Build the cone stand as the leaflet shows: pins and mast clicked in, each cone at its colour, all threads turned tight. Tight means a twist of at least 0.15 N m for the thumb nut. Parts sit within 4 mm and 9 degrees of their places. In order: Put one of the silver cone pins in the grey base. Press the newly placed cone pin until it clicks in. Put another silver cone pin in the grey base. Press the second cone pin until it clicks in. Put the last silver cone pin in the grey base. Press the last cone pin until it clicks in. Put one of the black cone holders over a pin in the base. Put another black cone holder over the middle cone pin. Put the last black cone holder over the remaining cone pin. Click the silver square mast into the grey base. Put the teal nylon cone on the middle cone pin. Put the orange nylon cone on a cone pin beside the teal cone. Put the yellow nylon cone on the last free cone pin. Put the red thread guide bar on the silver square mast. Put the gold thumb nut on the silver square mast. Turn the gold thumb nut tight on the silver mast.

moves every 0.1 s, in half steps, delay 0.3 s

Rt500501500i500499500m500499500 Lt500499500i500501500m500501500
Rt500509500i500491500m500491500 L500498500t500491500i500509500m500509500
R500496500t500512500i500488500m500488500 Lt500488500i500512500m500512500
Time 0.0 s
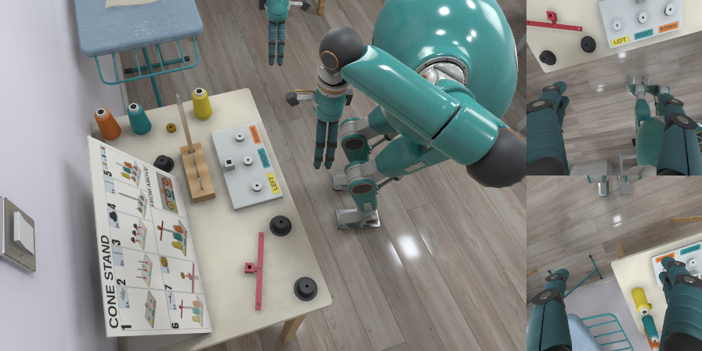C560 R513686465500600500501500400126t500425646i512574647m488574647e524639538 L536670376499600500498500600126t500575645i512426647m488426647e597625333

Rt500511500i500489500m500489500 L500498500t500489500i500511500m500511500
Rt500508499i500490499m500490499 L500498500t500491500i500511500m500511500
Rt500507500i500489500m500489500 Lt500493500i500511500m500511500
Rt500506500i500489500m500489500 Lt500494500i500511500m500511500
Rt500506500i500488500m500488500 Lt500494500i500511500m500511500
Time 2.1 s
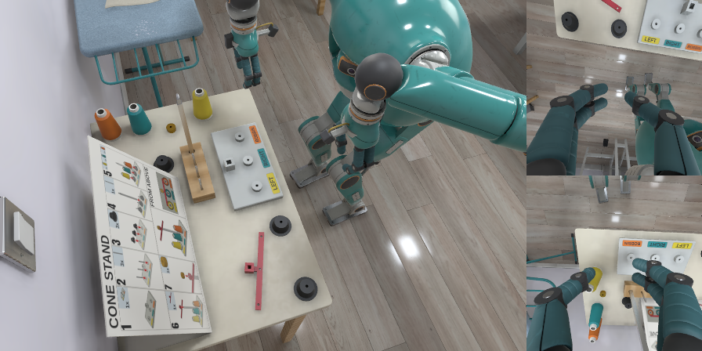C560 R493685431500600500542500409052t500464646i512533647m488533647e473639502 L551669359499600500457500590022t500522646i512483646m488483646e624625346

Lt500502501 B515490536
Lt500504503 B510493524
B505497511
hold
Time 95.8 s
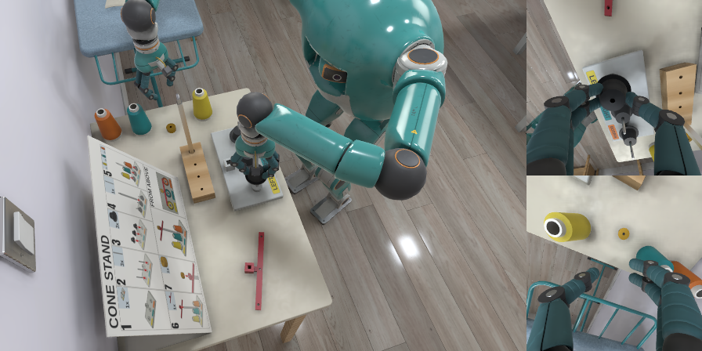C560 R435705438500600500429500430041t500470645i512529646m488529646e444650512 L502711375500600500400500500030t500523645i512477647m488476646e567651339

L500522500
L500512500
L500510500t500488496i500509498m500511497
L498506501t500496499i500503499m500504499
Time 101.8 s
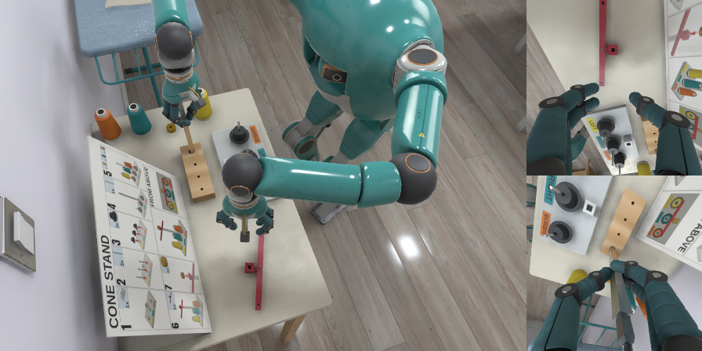C560 R457692401494600497430494429000t500490645i512502644m488511647e452641477 L498705335500600500400500500042t500530645i512471647m488471647e572651338

hold
R503462498
R511428495
R546434483
R578462470e532468461
R594476465
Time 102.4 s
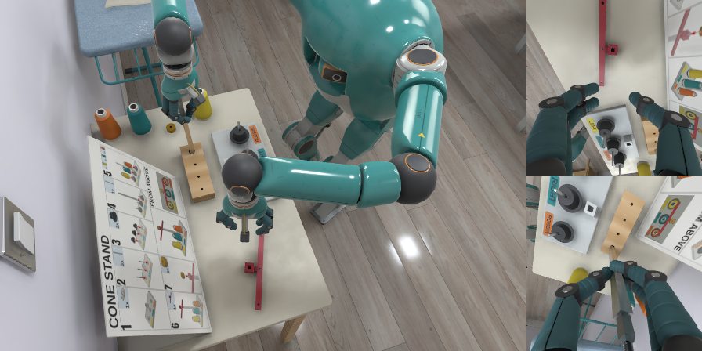C560 R458686401494600497430493429000t500490645i512502643m488511647e452640476 L498705335500600500400500500042t500530645i512471647m488471647e572651338

R592484466t500509496m500487494
R571504474
R544520484
R519518493
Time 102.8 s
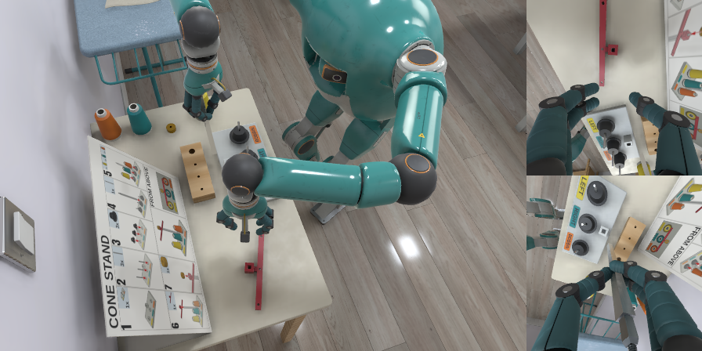C560 R475678395494600497430493429000t500490645i512502643m488511648e459633469 L498705335500600500400500500042t500530645i512471647m488471647e572651338

hold
hold
hold
R503504501498490504500
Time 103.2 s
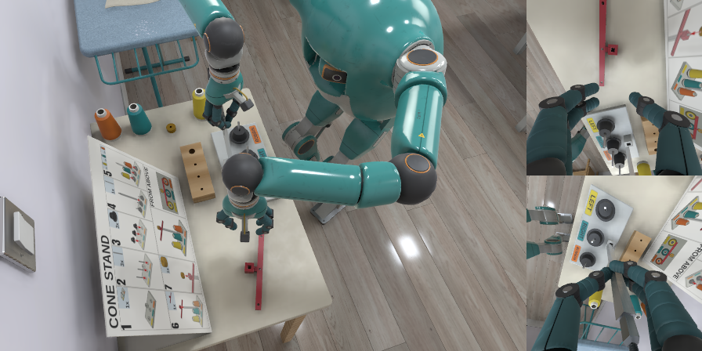C560 R483681391494600497430494429000t500490645i512502643m488511647e462633463 L498705335500600500400500500042t500530645i512471647m488471647e572651338

R504510502497484507500
hold
hold
R500500500500498500500
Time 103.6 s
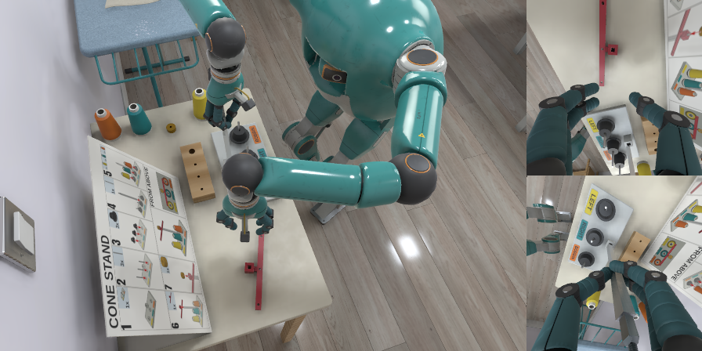C560 R483681391492600495433491426000t500490645i512502643m488511647e462634463 L498705335500600500400500500042t500530645i512471647m488471647e572651338

hold
hold
hold
R502500499
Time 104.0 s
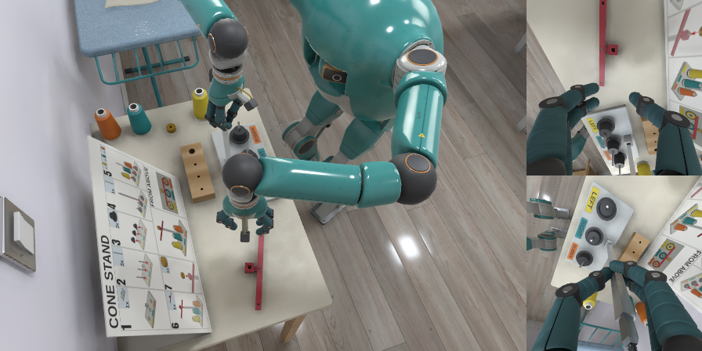C560 R484682392492600495436491424000t500490645i512502643m488511647e462634463 L498705335500600500400500500042t500530645i512471647m488471647e572651338

hold
R501504497
R500508500
R500508500
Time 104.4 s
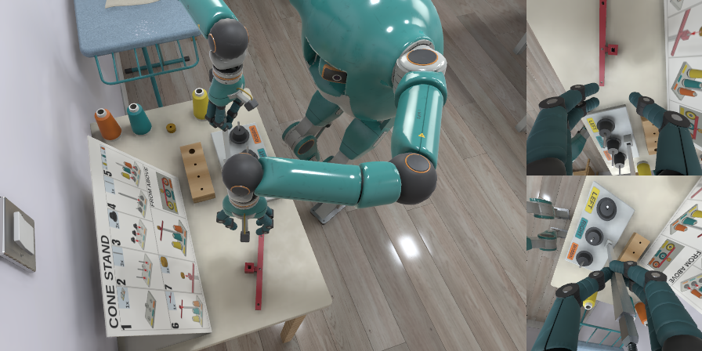C560 R484682392492600495436491424000t500490645i512502643m488511647e462634463 L498705335500600500400500500042t500530645i512471647m488471647e572651338

R500508500
R500508500
R500508500
hold
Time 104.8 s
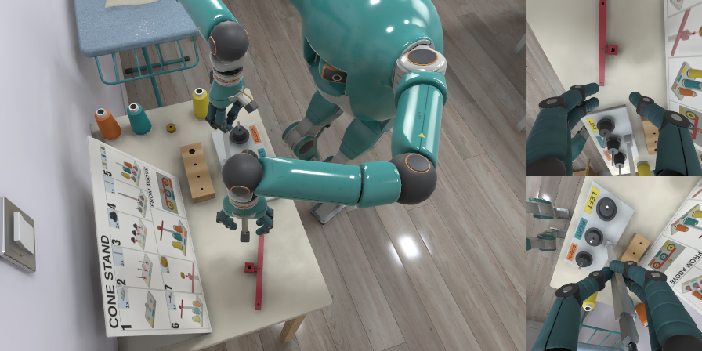C560 R484683391492600495436490424000t500490645i512502643m488511647e462635463 L498705335500600500400500500042t500530645i512471647m488471647e572651338

hold
hold
R502512499509500492500
R502524499516500485500
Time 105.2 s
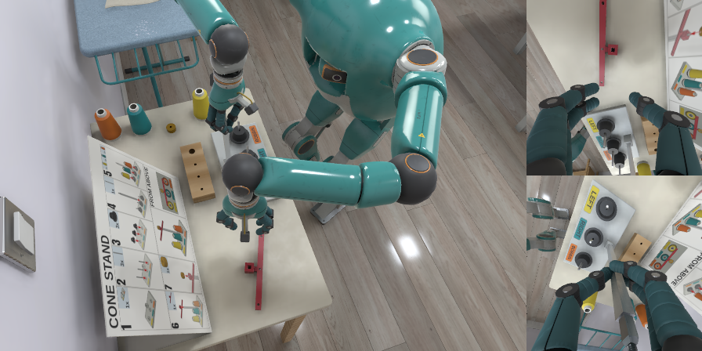C560 R484685391492600495436491424000t500490645i512502643m488511647e461635463 L498705335500600500400500500042t500530645i512471647m488471647e572651338

R501524497514502489500
R502516499
R501512502500500500500
R501514502
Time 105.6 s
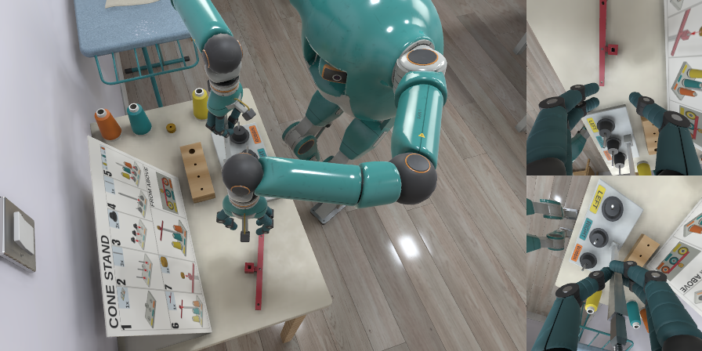C560 R484688391498600502435501424000t500490645i512501643m488511647e462638460 L498705335500600500400500500042t500530645i512471647m488471647e572651338

R500518500
R499522498t500508497i500498500m500488496e499504498
R498526501
R498530501t500510496i500499500m500490497
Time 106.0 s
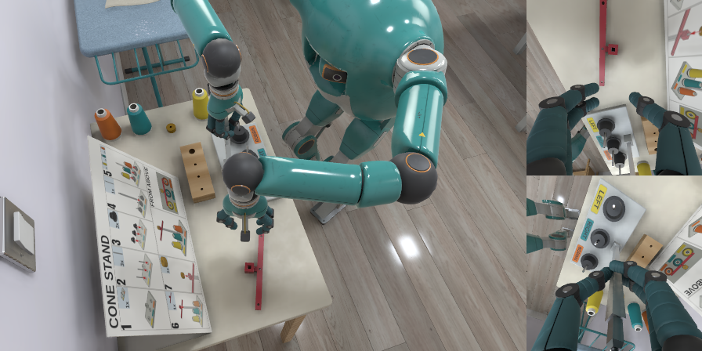C560 R484689391499600503435501424000t500490645i512501643m488511646e462639460 L498705335500600500400500500042t500530645i512471647m488471647e572651338

R500528500
hold
hold
R500522500
R500514500
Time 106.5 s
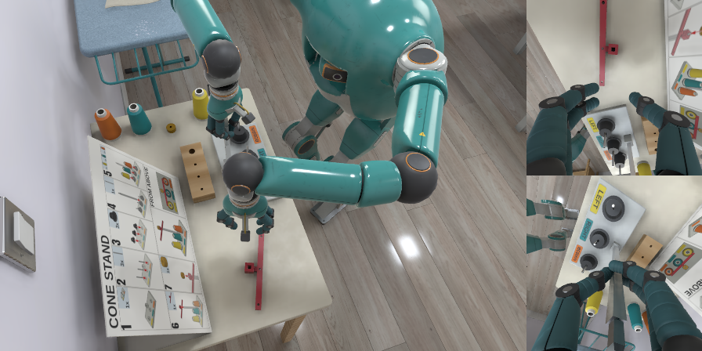C560 R484690391499600503435501424000t500490645i512501644m488511647e462639460 L498705335500600500400500500042t500530645i512471647m488471647e572651338

R500504500
R500496500
R500494500
R502494499
R502494499
hold
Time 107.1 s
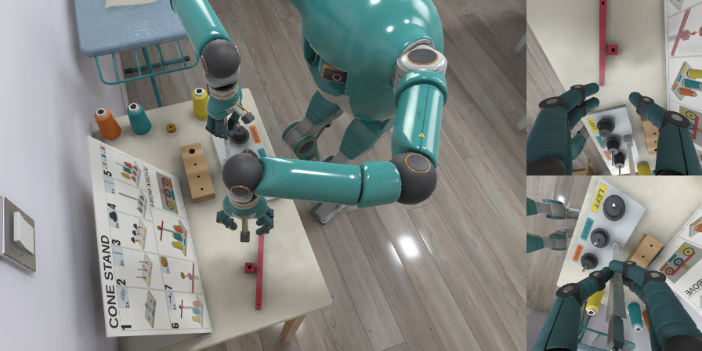C560 R484689391499600504435502424000t500490645i512501644m488512647e462639460 L498705335500600500400500500042t500530645i512471647m488471647e572651338

hold
R502496499
R502498499t500507497m500491497
Rt500502499m500497499
Rt500499500i500501500m500501500
Rt500498500i500503500m500502500
Rt500497500i500504501m500503500
Rt500496499i500505500m500504499
Rt500490500i500515502m500509499
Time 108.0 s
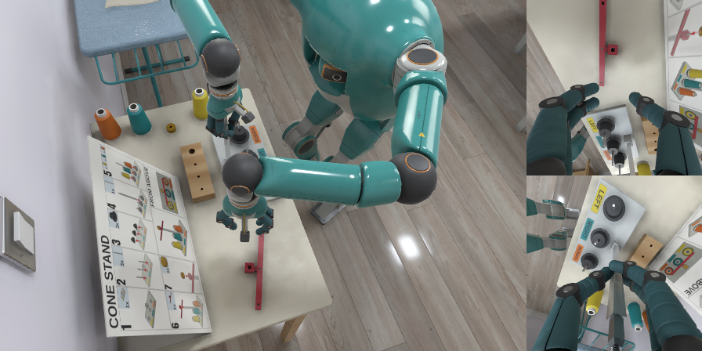C560 R484689391499600503435502424000t500489645i512501644m488513648e462639460 L498705335500600500400500500042t500530645i512471647m488471647e572651338

Ri500515502
Ri500513502m500504499
Ri500507501
R500496500i500504501
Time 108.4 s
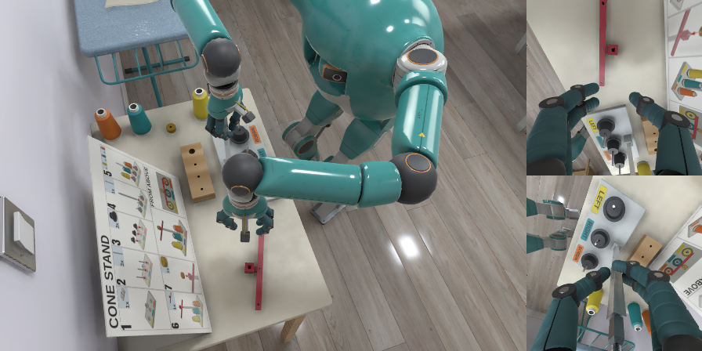C560 R484689391499600503435502424010t500485645i512507644m488517647e462638460 L498705335500600500400500500042t500530645i512471647m488471647e572651338

R500464500
R500426500
R500406500e525450498
R497406502t500495500i500505500m500504500
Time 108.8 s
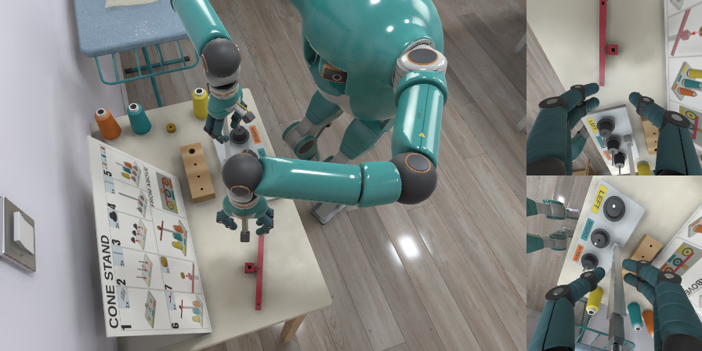C560 R484689391499600503435502424025t500478645i512520646m488521647e462638460 L498705335500600500400500500042t500530645i512471647m488471647e572651338

R471434514500498500500t500487500i500513500m500512500
R443470526500496500500t500483500i500517500m500516500e485484533
R425510535500494500500e470494550
R423538539500494500500m500508500e460512556
